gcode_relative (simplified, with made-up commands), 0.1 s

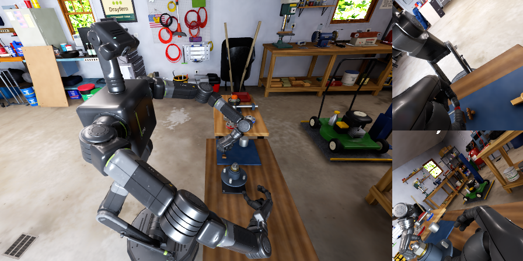R 527 -135 120, -34 92 -17, 94 35 0, 55, tips 15 12 125, 23 82 126, 7 82 125, -10 40 66, -21 40 59. L 429 200 44, 0 1 -100, 99 12 0, 0, tips 18 -35 106, 19 -54 108, 6 -44 65, -10 -41 59, -21 -41 53. Base. Camera 349 -615 776, -8 81 -57, 100 7 -4

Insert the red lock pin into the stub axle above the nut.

T1 G91 G1 X0.0 Y0.0 Z0.0 A0.0 B0.0 C0.0 S55.1
T2 G91 G1 X-0.7 Y-15.5 Z15.6 A0.1 B0.0 C7.7 S0.0
